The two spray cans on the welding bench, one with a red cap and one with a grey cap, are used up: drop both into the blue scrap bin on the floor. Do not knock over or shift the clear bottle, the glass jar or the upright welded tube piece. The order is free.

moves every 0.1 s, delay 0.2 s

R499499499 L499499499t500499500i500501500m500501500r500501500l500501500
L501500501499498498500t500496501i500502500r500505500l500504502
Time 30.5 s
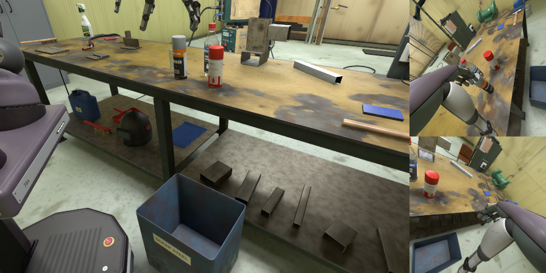C533 R477519419500600500598500522114t515476637i521609641m504609641r487610636l472611618e409463330 L430516509500600500402500478114t515524637i521391641m504391641r487390636l472389618e332459450

L504501505498495496500t500484505i500511501m500507500
L508503510496490493500t500498501i500504500m500504500
L512505514494487491500
L514506517492484488500
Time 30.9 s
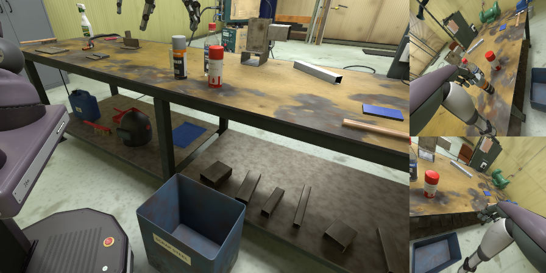C533 R477519419500600500598500522114t515476637i521609641m504609641r487610636l472611618e409463330 L432516511504600498404503473102t515514641i521399641m504396640r488395636l472393620e333459450

L515508518492483487500
L514509519492482487500
L513511518492483488500
L513512517492483487500
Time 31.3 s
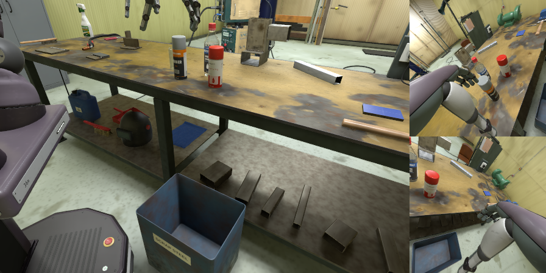C533 R477519419500600500598500522114t515476637i521609641m504609641r487610636l472611618e409463330 L438519517519598490412512454110t515520639i521396641m504395640r487395636l472393620e336459452

L512514517492483487500
L512515516492482487500
L512517514492483488500
L511518513492483488500
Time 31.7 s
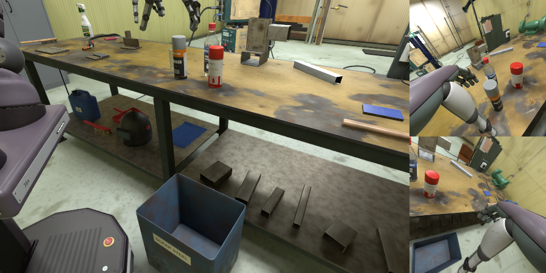C533 R477519419500600500598500522114t515476637i521609641m504609641r487610636l472611618e409463330 L444525523538591485428519433110t515520639i521396641m504395640r487395636l472393620e339459454

L509521511492483487500
L508523510492482487500
L507524508492482487500
L506525505493483488500
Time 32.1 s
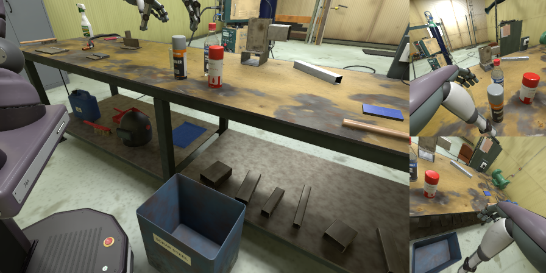C533 R477519419500600500598500522114t515476637i521609641m504609641r487610636l472611618e409463330 L449532528554583486447521418110t515520639i521396641m504395640r487395636l472393620e342459456

L505526503493483488500
L503527500492483488500
L502528499492482487500
L501528497492482487500
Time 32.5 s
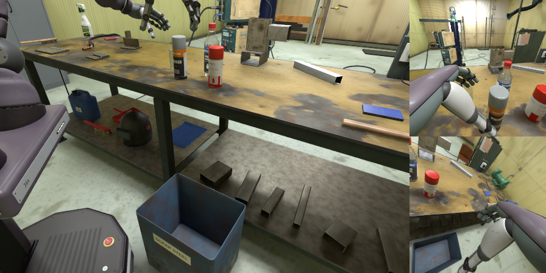C533 R477519419500600500598500522114t515476637i521609641m504609641r487610636l472611618e409463330 L452541529568573491468518407110t515520639i521396641m504395640r487395636l472393620e346460458

L501528495492483488500
L501528493492483488500
L500528492492483488500
L499527491492483488500e517508513
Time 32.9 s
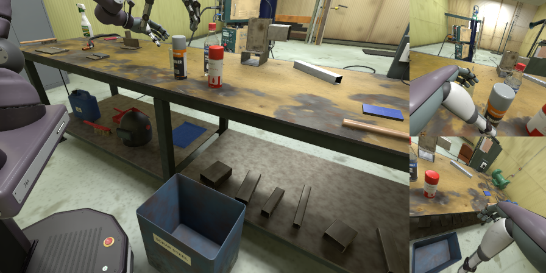C533 R477519419500600500598500522114t515476637i521609641m504609641r487610636l472611618e409463330 L453549529578562499488512401110t515520639i521396641m504395640r487395636l472393620e351461461

L499525491493485489500
L498521492494487491500
L499516493495490493500
L499509494497494495500
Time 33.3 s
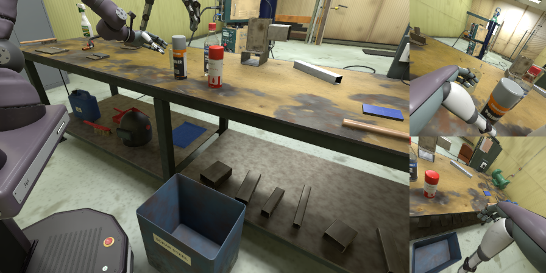C533 R477519419500600500598500522114t515476637i521609641m504609641r487610636l472611618e409463330 L453558527585552509509504400110t515520639i521396641m504395640r487395636l472393620e357464465

hold
L499500498500499499500
hold
hold
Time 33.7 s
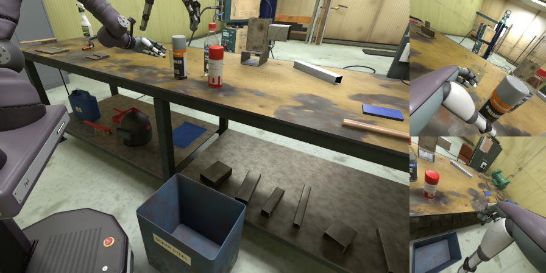C533 R477519419500600500598500522114t515476637i521609641m504609641r487610636l472611618e409463330 L453560526587548513514500401110t515520639i521396641m504395640r487395636l472393620e359465466

hold
hold
hold
L499498498
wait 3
L512503500t500493501i500507500m500507500r500507500l501506501
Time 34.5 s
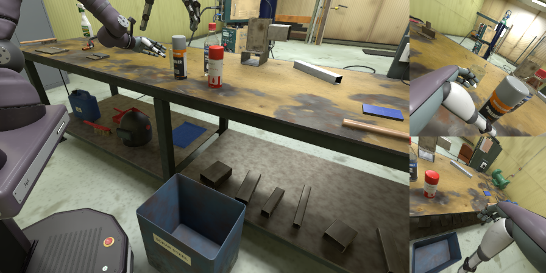C533 R477519419500600500598500522114t515476637i521609641m504609641r487610636l472611618e409463330 L453560526587548513514500401110t515520639i521396641m504395640r487395636l472393620e359465466

L525508502t500487501i500512500m500512500r500512500l501513501
L542515504t500488500i500512500m500512500r500512500l500511500
L550519506t500497500i500501500m500501500r500505500l500504499
L548518506t500487501i500507500m500503500r500503500l500501499
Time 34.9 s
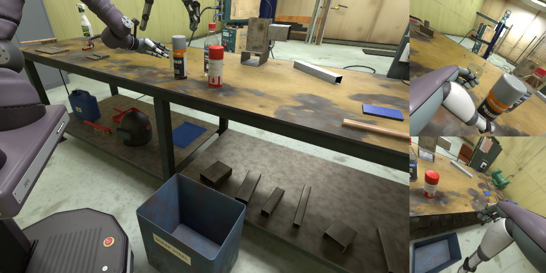C533 R477519419500600500598500522114t515476637i521609641m504609641r487610636l472611618e409463330 L460563527587548513514500401087t515508640i521407641m504406640r488406636l473405621e365468469

R499499498 L539515505t500496501i500503500m500502500
L527510504t501487501i500509500m500506500
L518506502t500506499i500498500m500501500
hold
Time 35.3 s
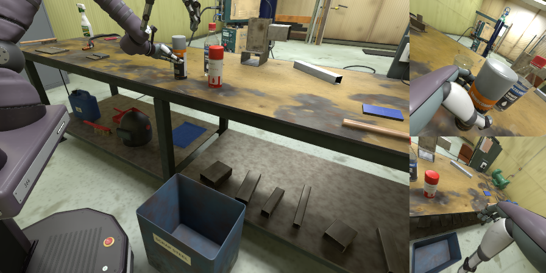C533 R477519419500600500598500522114t515476637i521609641m504609641r487610636l472611618e409463330 L475569529587549513514500401075t515500641i521412641m504409641r488409636l473406620e377475474

L503500499
hold
hold
Lt500490500i500512500m500512500r500512500l500513500
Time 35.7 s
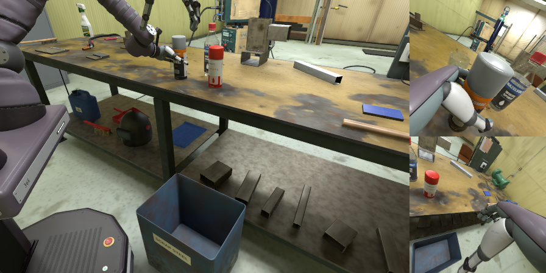C533 R477519419500600500598500522114t515476637i521609641m504609641r487610636l472611618e409463330 L478570529587548513514500401082t515506640i521410641m504409640r488409636l473406620e379476474

hold
Lt500490500i500512500m500512500r500512500l500512500
Lt500491500i500512500m500512500r500512500l500512500
Lt500493500i500512500m500512500r500500499l500512500
Lt500493500i500513500m500512500r500497500l500499500
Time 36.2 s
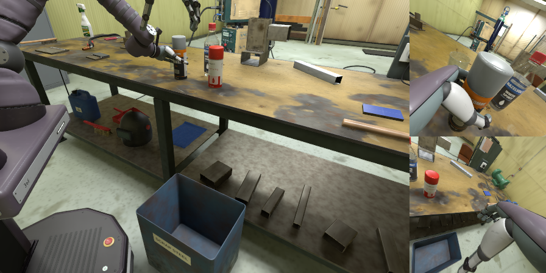C533 R477519419500600500598500522114t515476637i521609641m504609641r487610636l472611618e409463330 L478570529587548513514500401055t515494640i521425641m504425641r487423636l473422621e379476474

Lt500506500i500513500m500512500
Lt500502500i500506500m500501500r500500501l500501500
Lt501489499i500502498m500502498r500502500l500501500
Lt502472497i499505496m500502497r500503499
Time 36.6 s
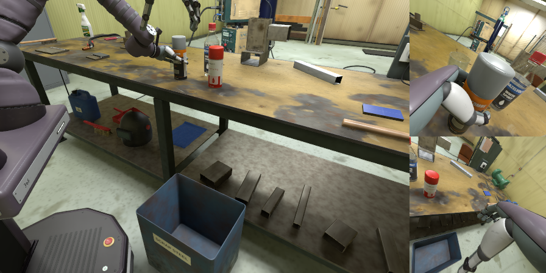C533 R477519419500600500598500522114t515476637i521609641m504609641r487610636l472611618e409463330 L478570529587548513514501401044t514497640i521441641m504435642r487421636l473423621e379476474

Lt502468495i499510495m500507497r500505499l500502500
Lt501476496m500510496
Lt501476495i499517495m500516495
Lr500504499
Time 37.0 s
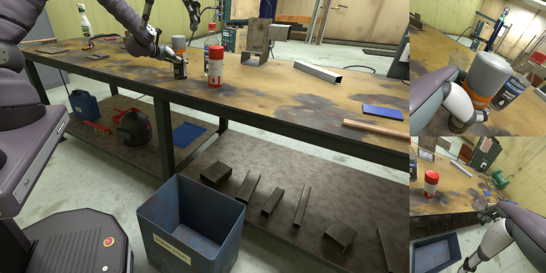C533 R477519419500600500598500522114t515476637i521609641m504609641r487610636l472611618e409463330 L478570529587548513514501401033t516484639i521439639m504432641r487424636l472422621e379476474

Lt500477495l500504500
Lr501504499l500504500
hold
hold
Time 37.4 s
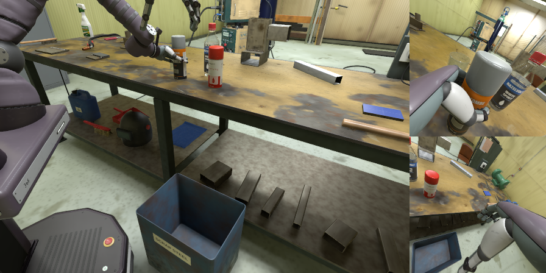C533 R477519419500600500598500522114t515476637i521609641m504609641r487610636l472611618e409463330 L478570529587548513515501401032t517485638i521442639m504435641r488426635l472425621e379476474

L500491497t499475496i499513495r500503500l501504499
L500483494
L501473483
L502466470500501500500
L503466453499503503500
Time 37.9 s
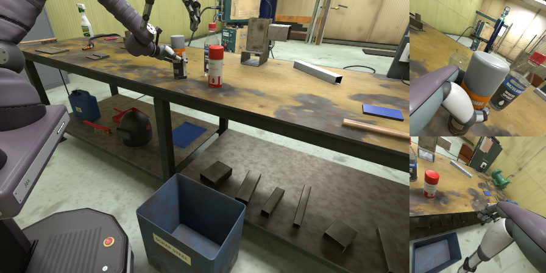C533 R477519419500600500598500522114t515476637i521609641m504609641r487610636l472611618e409463330 L478567528586548513515500401030t515484638i520443639m504436641r487426636l472425620e377474472

L504470443499504505500
L504478436499504506500
L505486433499505507500
L506493432499505507500t499476496r500504499l501504500
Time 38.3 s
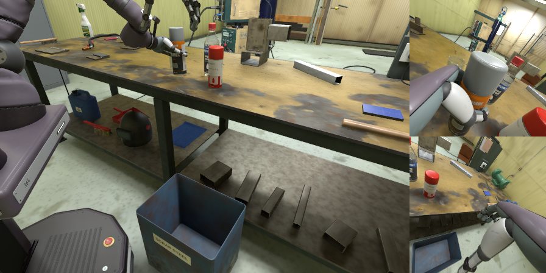C533 R477519419500600500598500522114t515476637i521609641m504609641r487610636l472611618e409463330 L479557512585551510512500401030t515484638i520443639m504436641r487426636l472425620e371467465

L507499432499505507500
L507505433500505507500
L508511433499505507500
L508518435499505507500
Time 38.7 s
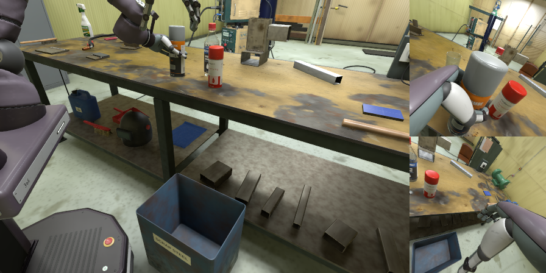C533 R477519419500600500598500522114t515476637i521609641m504609641r487610636l472611618e409463330 L480556489581558505507500400030t515484638i520443639m504436641r487426636l472425621e371465460

L509523437499505507500
L508530441499505507500e537513495
L509535445499505507500e541517495
L509541450499505507500
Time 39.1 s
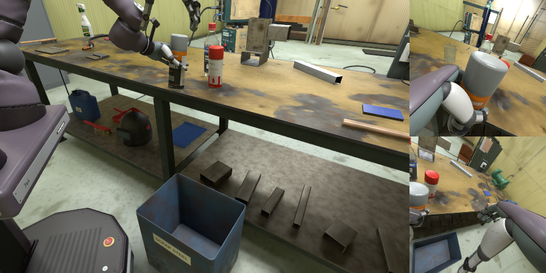C533 R477519419500600500598500522114t515476637i521609641m504609641r487610636l472611618e409463330 L483563466577564500501500400030t515484638i520443639m504436641r487426636l472425621e381467457

L509546454499505507500
L507550458499505507500
L507553462499505506500
L505556467500505507500
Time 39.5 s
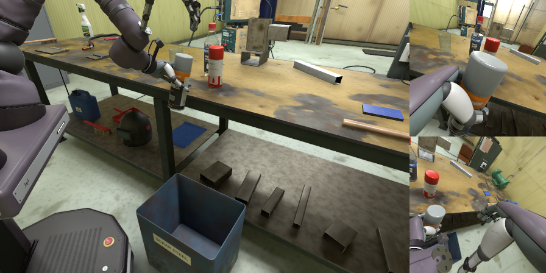C533 R477519419500600500598500522114t515476637i521609641m504609641r487610636l472611618e409463330 L486581447570571495494498400030t515484638i520443639m504436641r487426636l472425621e397475455

L505558471499505507500
L504560474499505507500i500511496m501513494
L503560477499505506500
L502561478500505507500
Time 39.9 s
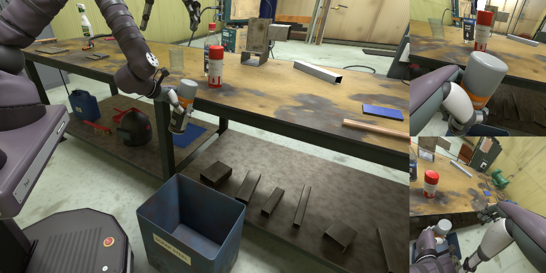C533 R477519418500600500598500522114t515476637i521609641m504609641r487610636l472611618e409463330 L488599437565576491489497401030t515484638i520443639m504436641r487426636l472425621e412487450

L501562480500505507500e533548490
L500563482499504507500
L500563485499504507500
L499563486499505507500
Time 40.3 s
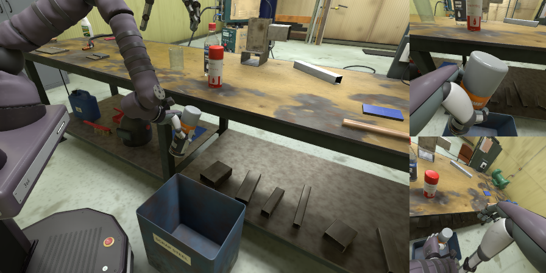C533 R477519418500600500598500522114t515476637i521609641m504609641r487610636l472611618e409463330 L489625428557581487483496402030t515484638i521444639m504436641r487426636l473425621e424504446

L499563487499505507500
L498564487499505507500
L498564489499505506500
L497564490500505506500
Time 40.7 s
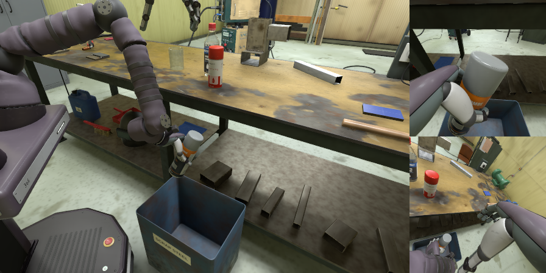C533 R477519418500600500598500522114t515476637i521609641m504609641r487610636l472611618e409463330 L489646424551584483479493403030t515484638i521444639m504436641r487426636l473425621e432521442

L497564490500504507500
L497564490500504507500
L496564491499504507500
L495564492499504505500e498560489
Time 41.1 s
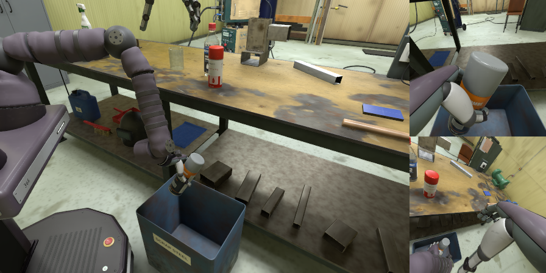C533 R477519418500600500598500522114t515476637i521609641m504609641r487610636l472611618e409463330 L488669420543588480474491404030t515484638i521444639m504436641r487426636l473425621e435541437

L495563493e494562488
L495559493e491561486
L495551494t500477497i499510497m500514494r501505499
L496539495
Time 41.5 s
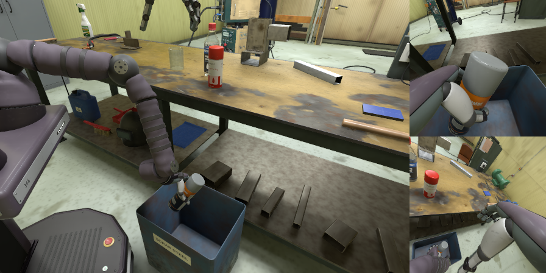C533 R477519418500600500598500522114t515476637i521609641m504609641r487610636l472611618e409463330 L486693417538590478471489405030t515484638i521444639m504436641r487426636l473425621e433562433

L496528498
L498515499
hold
hold
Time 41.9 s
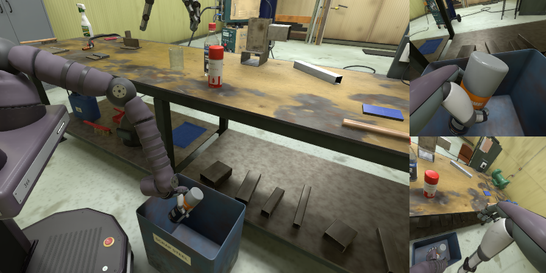C533 R477519418500600500598500522114t515476637i521609641m504609641r487610636l472611618e409463330 L485708415538590477471488405031t515485639i521444639m504436641r488426636l473425621e430574429

hold
hold
hold
L499498501501500501500
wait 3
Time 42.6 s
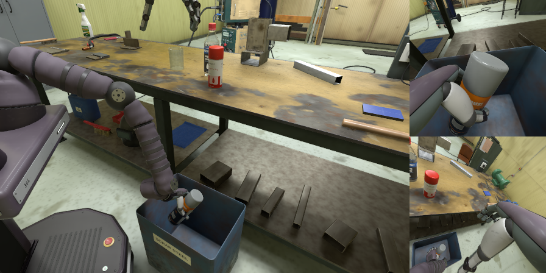C533 R477519418500600500598500522114t515476637i521609641m504609641r487610636l472611618e409463330 L485708416537590478471489405031t515485639i521444639m504436641r488426636l473425621e430575429

L500497500500500500500t500482497i499507497m500511495r500503499l501503500
L500496500t500494499i500502499m500504498r500501500l500501500
Lt500501500i500499500m500499500r500499500l500499500
L499496500t500503500i500497500m500497500r500497500l500497500
Lt500505500i500496500m500496500r500495500l500495500
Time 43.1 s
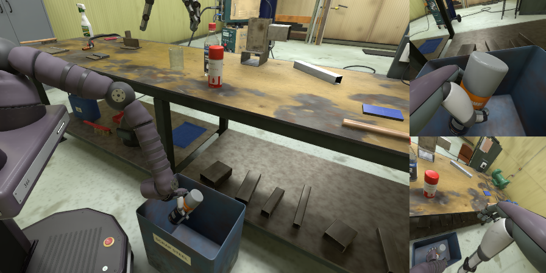C533 R477519418500600500598500522114t515476637i521609641m504609641r487610636l472611618e409463330 L485708416538590478471489405033t515486639i521442639m504434641r488425636l472424621e430574429

Lt500516501i500478501m500486499r500486500l500484500
L499498500500500500500t501527500i500465500m501477498r500475500l500474500
Lt501536496i499454498m501467498l500473497
Lt500519498i500473499m500476499r500483499l500485498
